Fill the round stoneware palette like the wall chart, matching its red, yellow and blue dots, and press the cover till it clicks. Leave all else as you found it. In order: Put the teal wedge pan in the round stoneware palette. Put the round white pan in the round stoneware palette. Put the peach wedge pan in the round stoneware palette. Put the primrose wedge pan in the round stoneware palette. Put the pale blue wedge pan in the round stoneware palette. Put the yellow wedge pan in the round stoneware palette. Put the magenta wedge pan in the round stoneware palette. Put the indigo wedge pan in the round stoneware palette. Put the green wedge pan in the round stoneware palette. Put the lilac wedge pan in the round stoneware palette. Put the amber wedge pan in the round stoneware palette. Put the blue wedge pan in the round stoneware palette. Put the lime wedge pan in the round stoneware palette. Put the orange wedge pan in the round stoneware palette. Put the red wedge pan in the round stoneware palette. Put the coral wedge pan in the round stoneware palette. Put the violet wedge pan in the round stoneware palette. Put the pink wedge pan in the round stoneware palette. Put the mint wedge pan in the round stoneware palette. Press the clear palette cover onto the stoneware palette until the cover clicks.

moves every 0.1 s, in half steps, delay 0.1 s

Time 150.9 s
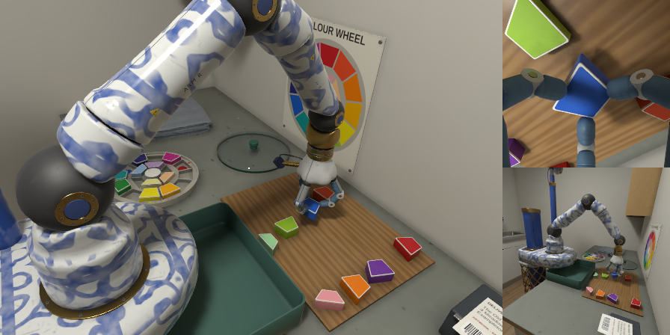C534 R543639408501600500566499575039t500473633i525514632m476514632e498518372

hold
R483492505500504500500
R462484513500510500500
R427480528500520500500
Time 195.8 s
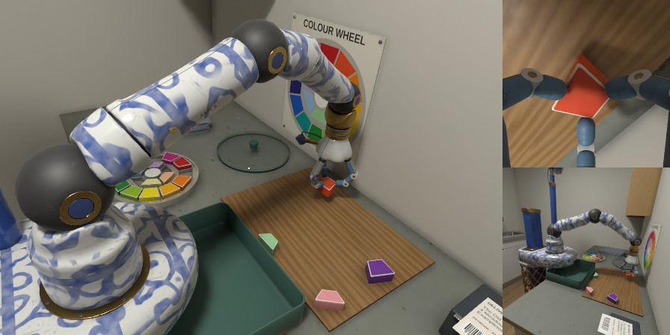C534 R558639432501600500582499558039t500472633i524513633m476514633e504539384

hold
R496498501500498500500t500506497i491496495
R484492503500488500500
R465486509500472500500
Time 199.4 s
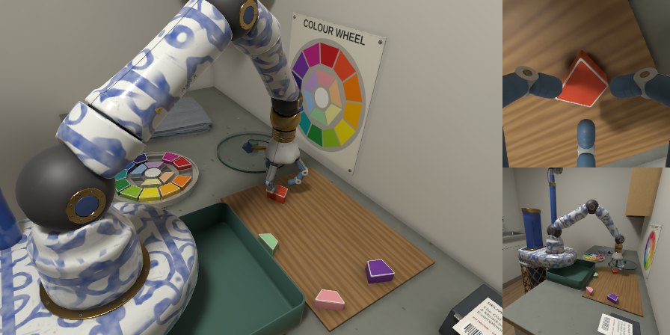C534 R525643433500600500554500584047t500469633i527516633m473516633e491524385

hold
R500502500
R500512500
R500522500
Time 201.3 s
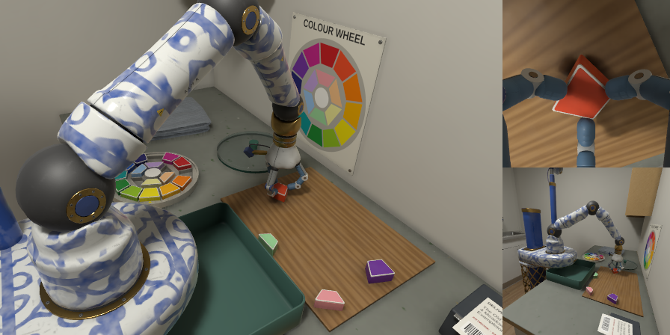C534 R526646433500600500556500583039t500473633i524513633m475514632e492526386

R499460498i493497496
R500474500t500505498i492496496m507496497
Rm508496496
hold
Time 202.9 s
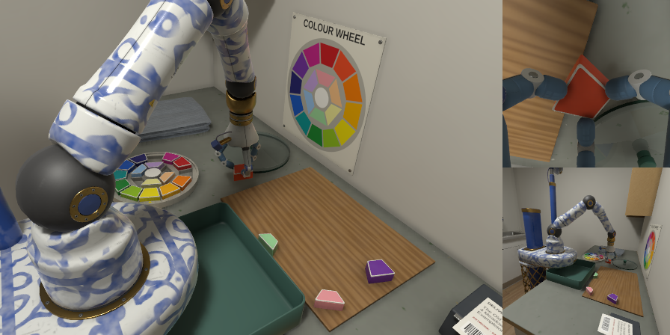C534 R496636443502600501461500592039t500473633i524513633m475514633e482516385

R408502528499414498500
R408502528499414498500
R408502528498414499500
R409504525498414501500
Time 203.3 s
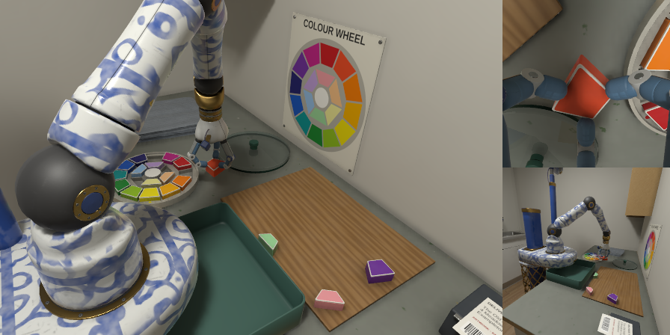C534 R479636448502600501418501558039t500473633i524513633m475514633e478517389

R414508526500418500500
R429514521500432500500
R444520517499448498500
R464516511500466500500
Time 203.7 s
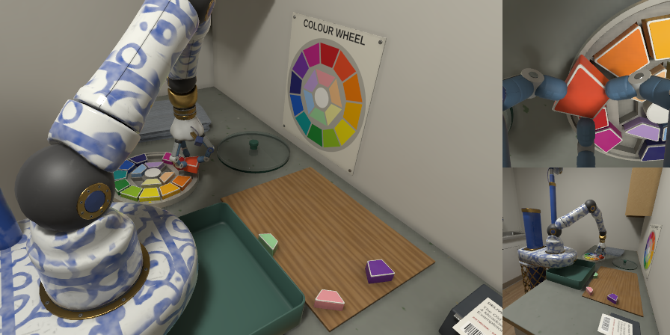C534 R462638454502600501400502503039t500473633i524513633m475514633e475521395

R479510506500480500500
Ri492498497m508498497
Rt500504498i493498497m507498497
R500500500502500499500
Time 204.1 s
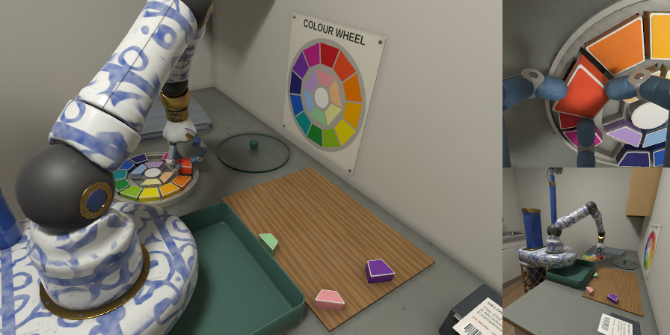C534 R456641455503600501401503485039t500473633i524514633m475514633e473524398

hold
R500498500500500500500
hold
hold
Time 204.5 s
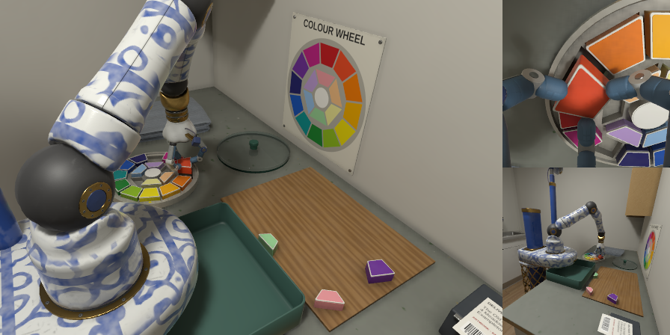C534 R456641455503600501401503485039t500473633i524514633m475514633e473523397

R502508499
R502518499498500501500
R500520500
R500514500
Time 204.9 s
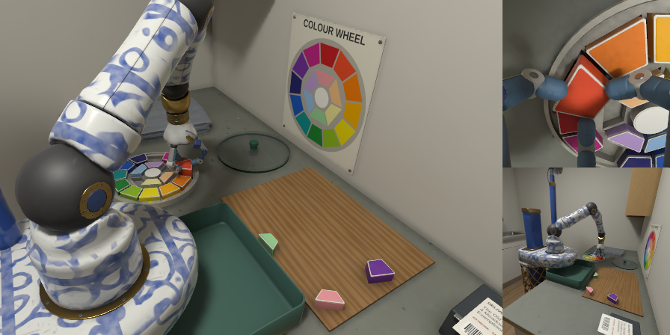C534 R457644455502600501401503485039t500473633i524514633m475514633e473525398

R500512500
R500510500
R500508500i492497496
R499504498i491497495m508497496
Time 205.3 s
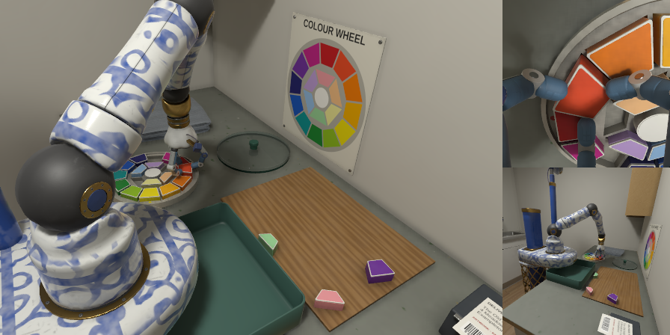C534 R457646455502600500401502485039t500473633i524514633m475514633e473527400

R499502498t500505497m509497496
hold
R500500500
hold
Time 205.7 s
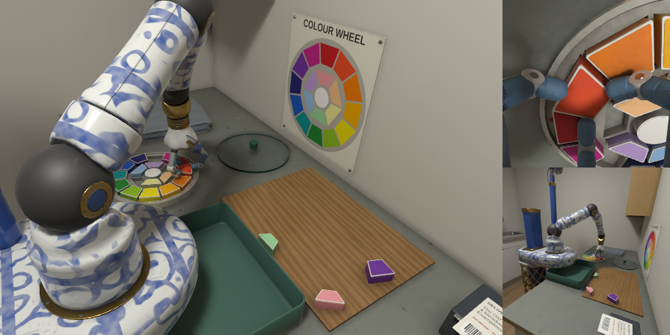C534 R456647455502600501401502485039t500473632i524514633m475515633e473527400

hold
R500502500
R500504500
hold
Rt500503499i493497497m507497497
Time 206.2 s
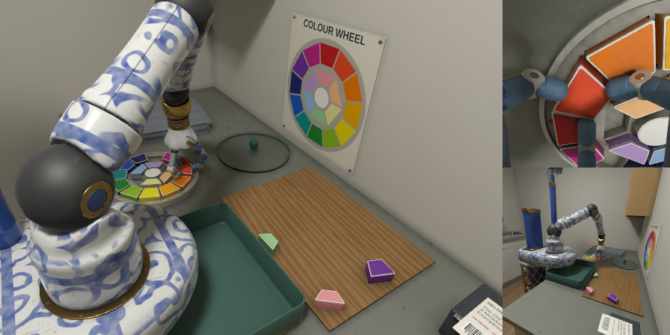C534 R456647455502600501401502485039t500474632i524514633m475515633e473528400

Rt500501500i497499499m502499499
R500496500t500499500i501500500m499500500
R500486500t500499500i501501500m499501500
R503474497500502500500t500498500i502502500m498502500
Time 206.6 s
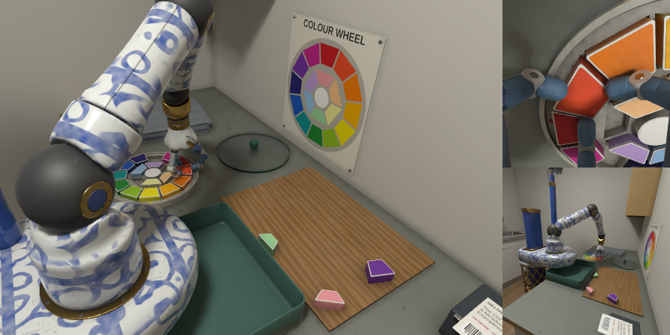C534 R456647456502600501401503485039t500473633i524514633m475515633e473528400

R514472490500512500500t500496500i504502500m498501500
R529474479501526502500i503501500
R556476458501550502500t500497500
R583478437501574502500
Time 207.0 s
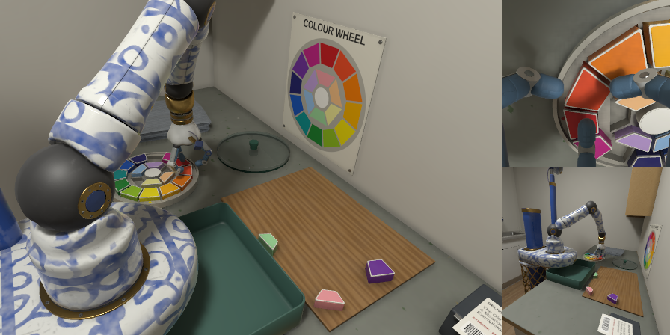C534 R461641452502600501400502499046t500469633i527516633m473516633e474523397

R597484427500586500500
R603494425500590500500
R603498425500590500500
R603500425501590502500
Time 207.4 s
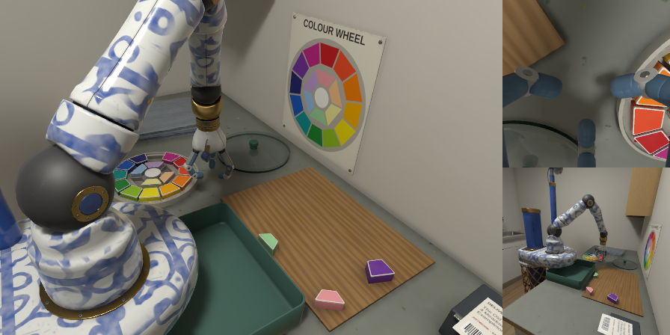C534 R481639437502600501418501558047t500469633i527516633m473516633e479514386

R601500426501588502500
R603500425500590500500
R601498426500590500500
R601498426500590500500
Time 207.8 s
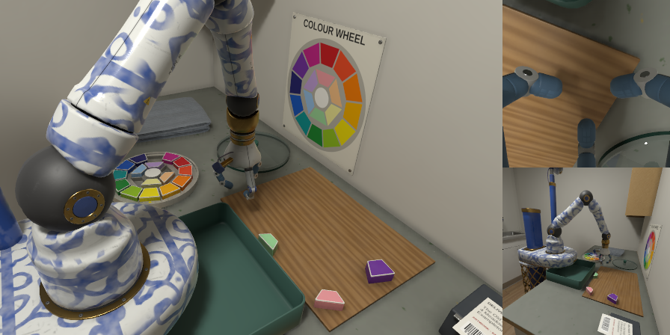C534 R502639421501600501471500596047t500469633i527516633m473516633e484510377

R601500426500590500500
R601500426500588500500
R602500423500590500500
R601498426500588500500
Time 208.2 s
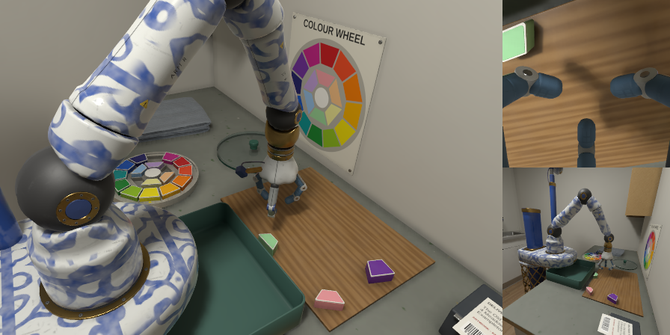C534 R521639407501600501528499596047t500469633i527516633m473516633e490510370

R601498426500588500500
R601500426500590500500
R601500426500590500500
R601500426500590500500
